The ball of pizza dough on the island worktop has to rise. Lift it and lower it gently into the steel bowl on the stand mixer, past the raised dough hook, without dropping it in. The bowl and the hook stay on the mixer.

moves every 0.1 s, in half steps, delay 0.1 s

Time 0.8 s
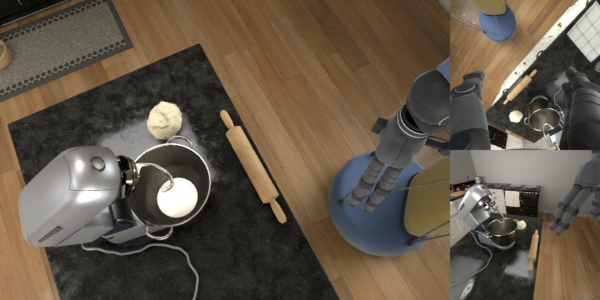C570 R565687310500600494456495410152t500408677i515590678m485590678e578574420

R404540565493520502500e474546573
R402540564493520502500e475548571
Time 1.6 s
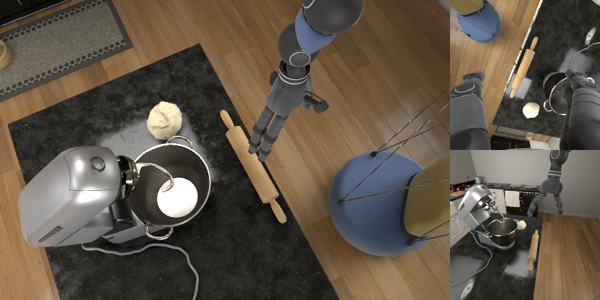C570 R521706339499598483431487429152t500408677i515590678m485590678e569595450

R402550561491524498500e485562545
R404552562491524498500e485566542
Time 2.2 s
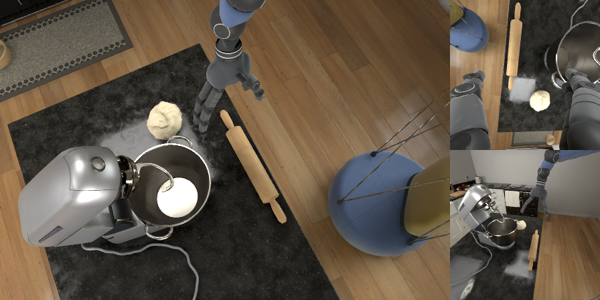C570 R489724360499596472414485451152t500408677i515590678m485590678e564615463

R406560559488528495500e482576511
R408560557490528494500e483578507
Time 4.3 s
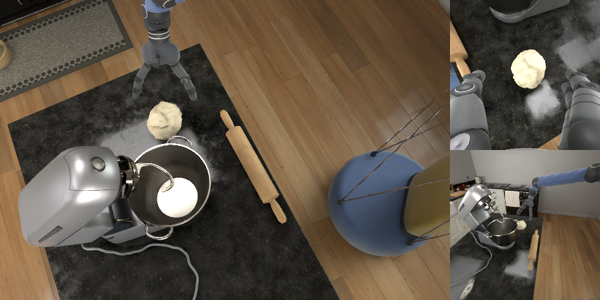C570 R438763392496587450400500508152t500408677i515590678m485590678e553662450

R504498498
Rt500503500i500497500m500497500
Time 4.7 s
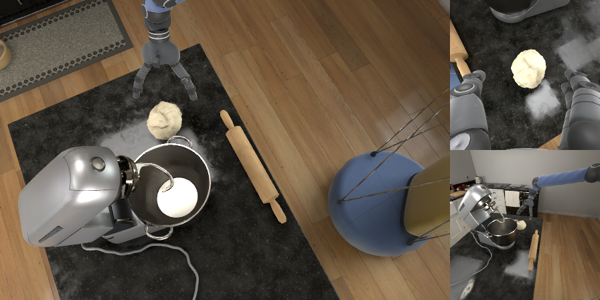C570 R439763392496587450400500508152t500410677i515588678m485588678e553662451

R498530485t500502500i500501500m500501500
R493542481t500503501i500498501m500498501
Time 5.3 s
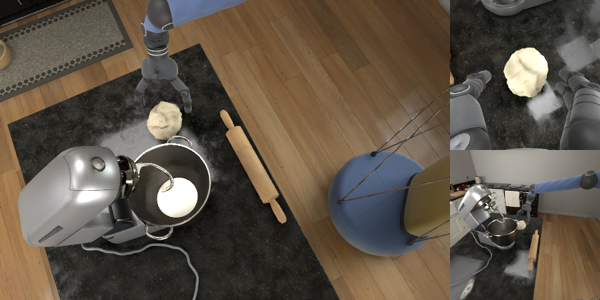C570 R435777387496586450400501508136t500420677i515579679m485579679e552671437

R501538480t500507501i500495501m500495501
R505530485t500499500i500499500m500499500
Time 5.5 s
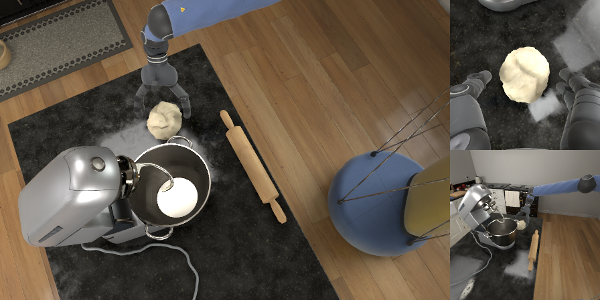C570 R434783385496586450400501508134t500422677i515578678m485578678e551677430

R505520491t500504501i500496501m500496501
R507514495t500497499i500501499m500501499e502520486
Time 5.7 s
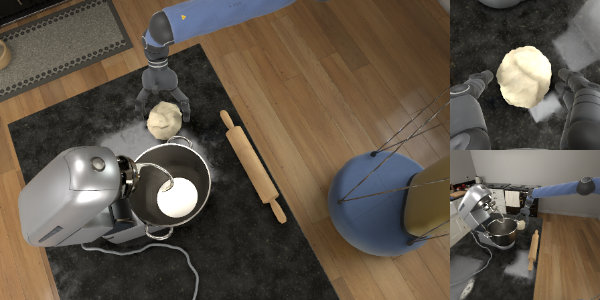C570 R434786383496586450400500508130t500423678i515576679m485576679e552680426

R507506495e501512493
Ri500502499m500502499
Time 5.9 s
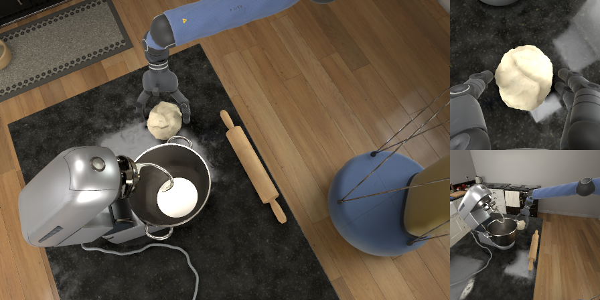C570 R434787383496587450400500508130t500423677i515575679m485575679e552681426

hold
hold
hold
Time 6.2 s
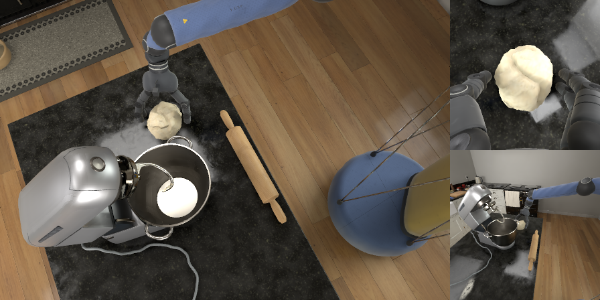C570 R434787383496587450400500508133t500421677i515577678m485577678e552681426

hold
R510496501
R511496502
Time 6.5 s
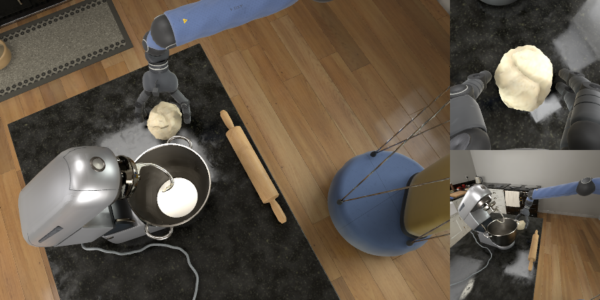C570 R434787383496587450400500508133t500421677i515577678m485577678e552681426

hold
R508496499
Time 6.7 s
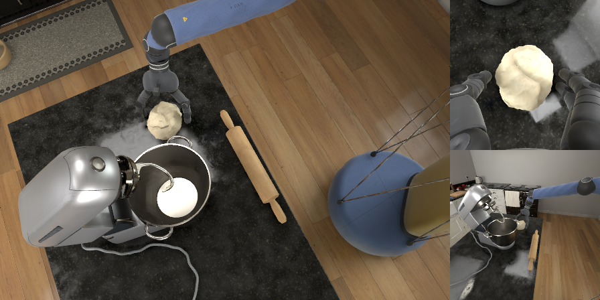C570 R434787383496587450400500508133t500421677i515577678m485577678e552680428

hold
hold
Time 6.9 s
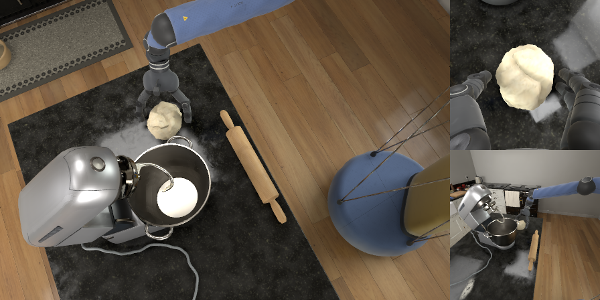C570 R435787383496587450400500508133t500421677i515577678m485577678e552680428

Rt500510500i500491500m500491500
Rt500513500i500488500m500488500
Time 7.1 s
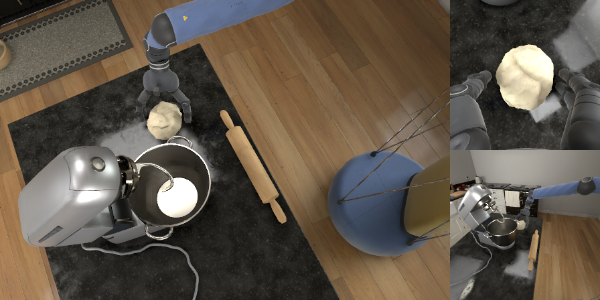C570 R435787383496587450400500508133t500421677i515577678m485577678e552680428

Rt500512500i500488500m500488500
Ri500488500m500488500
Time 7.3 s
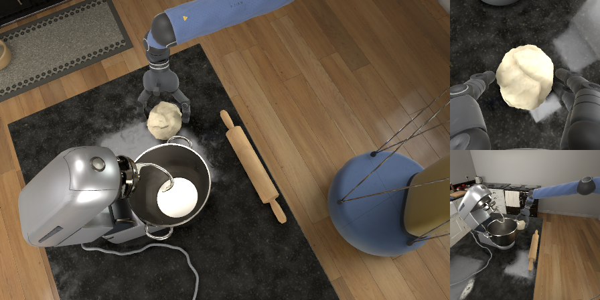C570 R435787383496587450400500508114t500431677i515568678m485568678e552680428

Rt500504500i500487500m500487500
Rt500504500i500487500m500487500
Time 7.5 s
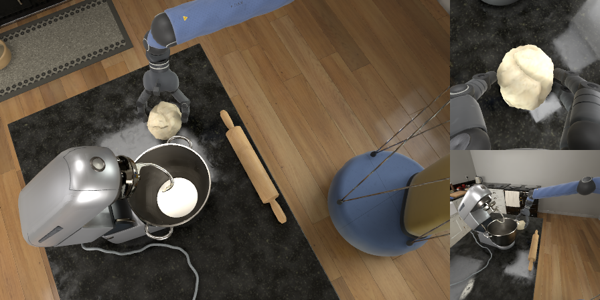C570 R435787383496587450400500508105t500434677i515562678m485562678e552680428

Rt500507500i500487500m500487500
Rt500509500i500488500m500488500
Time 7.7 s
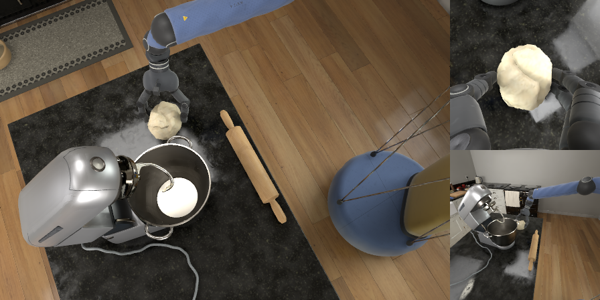C570 R435787383496587450400500508099t500435677i515556678m485556678e552680428

Rt500511500i500488500m500488500
Rt500501500i500499500m500499500
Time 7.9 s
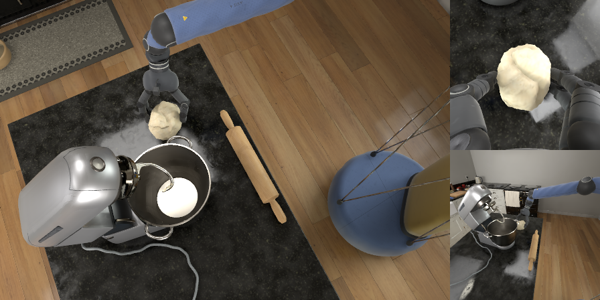C570 R434787383496587450400500508092t500438677i515553678m485552678e552680428

Rt500505500i500495500m500496500
Rt500510500i500491499m500491499
Rt500515500i500487499m500488499
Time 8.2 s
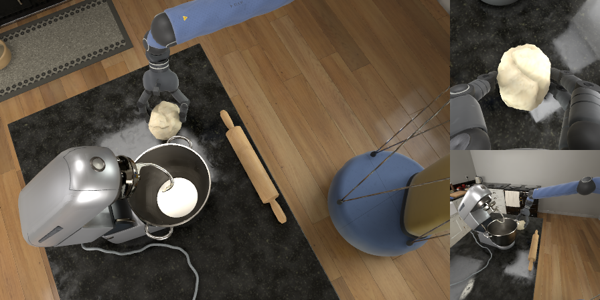C570 R435787383496587450400500508092t500438677i515553678m485553678e552680428

Rm500488499
R507494498t500512499i500488499m500489499
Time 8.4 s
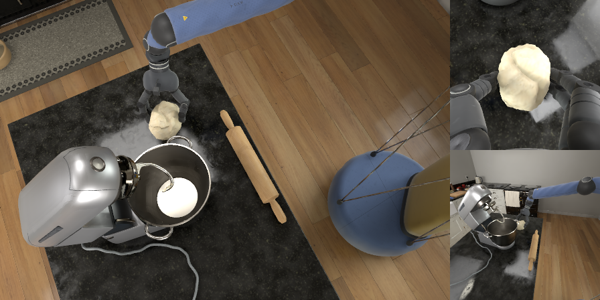C570 R435787383496587450400500508085t500443677i515550678m485550678e552680428

R507486498t500512499i500488499m500488499
R507474498t500512499i500488499
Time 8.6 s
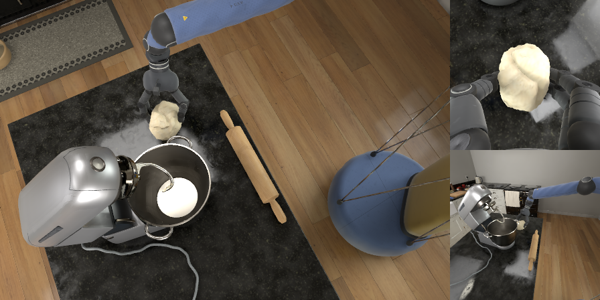C570 R435787383496587450400500508080t500445677i515548678m485548678e552680428

R507458498t500512499i500488499m500488499
R502440491497498503500t500512499i500488499m500489499
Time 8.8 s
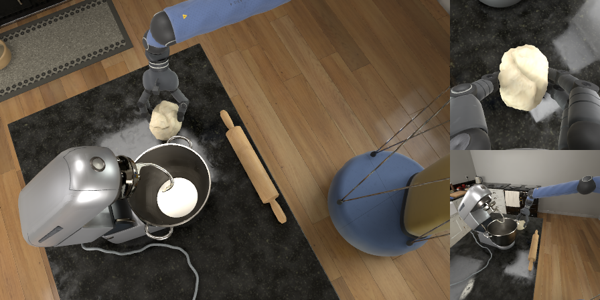C570 R435785383496587450400500508076t500447677i515546678m485545678e552678430

R502424483496496505500t500513499m500489499
R495418472493492508500i500489499m500489499
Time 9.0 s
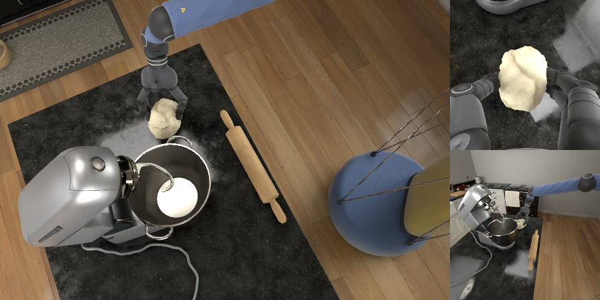C570 R434779382495586450400499508073t500448677i515543678m485543678e551674433

R489416458491490511500t500513498m500489498
R486418448488490511500t500513498i500489498m500489498
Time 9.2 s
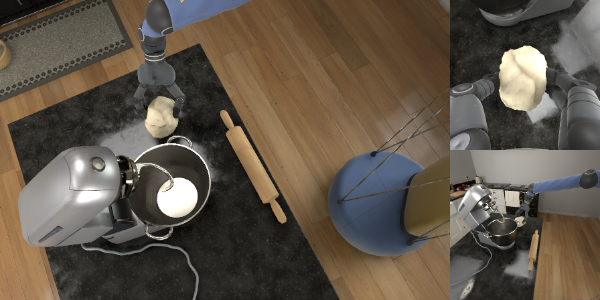C570 R433771380494585448400496505070t500450677i515542678m485542678e551669435

R485414444487488512500m500489498
R483412443488488514500t500513498i500489498e498478469
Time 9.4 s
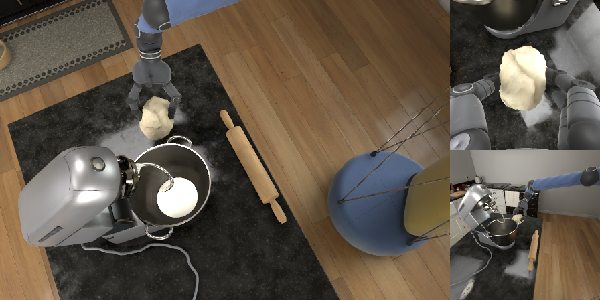C570 R431763374493583444400492502067t500451676i515541678m485541678e551665435

R482412445488488514500t500512499e495478464
R483414443487488515500t500511499i500491499m500491499e494486461
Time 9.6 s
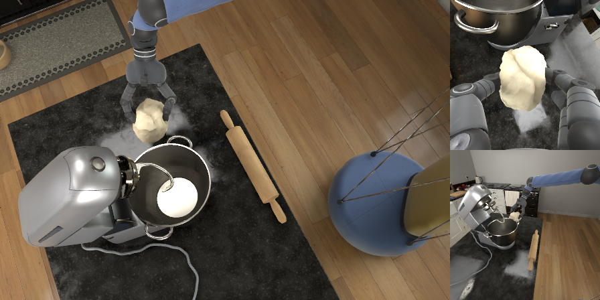C570 R429753368491580441401487497065t500452676i515539678m485539678e551662434

R480414443487488515500t500508499i500493499m500493499e497488455
R483418443487488515500t500506499i500495499m500494499
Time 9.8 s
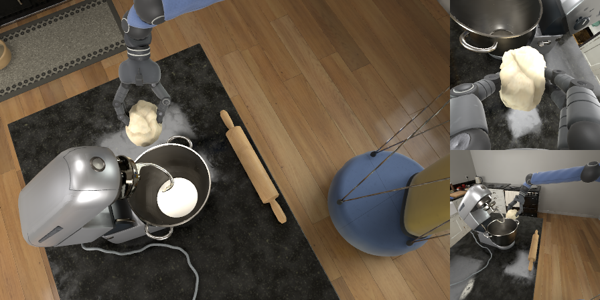C570 R426744362490577437402482493063t500452676i515538678m485539678e550659431

R487424439487488512500t500505500i500496499m500496499
R494436434487490512500t500504500i500497499
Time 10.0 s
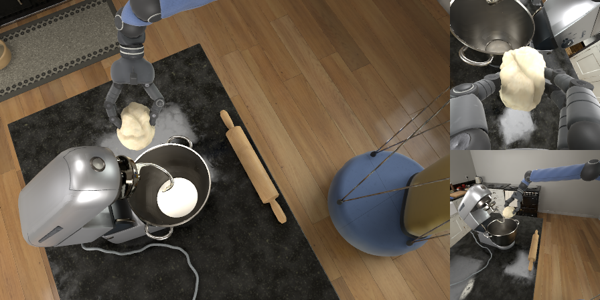C570 R424736356489574433403476490064t500452676i515538678m485538678e550656428

R504454429488490514500t500504500i500498500m500497500
R509470431490490512500t500506500i500496500m500496500
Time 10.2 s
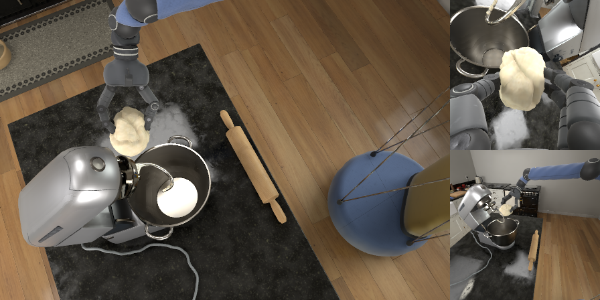C570 R422729349489570429405472487066t500450676i515538678m485539678e550655424

R514484438492492509500t500510499i500494499m500493499
R515490447493496508500t500511499i500492499m500492499
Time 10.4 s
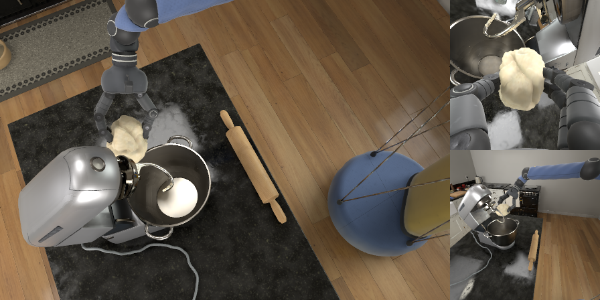C570 R423726341489567427407467484067t500450677i515539678m485539678e550655423

R513494464495498503500
R510494482496498502500t500508499i500495499m500495499
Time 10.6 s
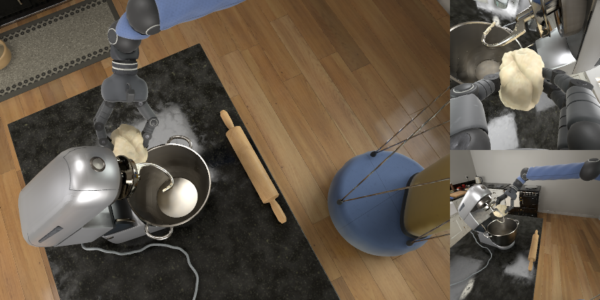C570 R424725335489565425408464483064t500451677i515538678m485538678e550656422

R507494492t500506499i500497499
R506494500t500505499i500498499m500497499
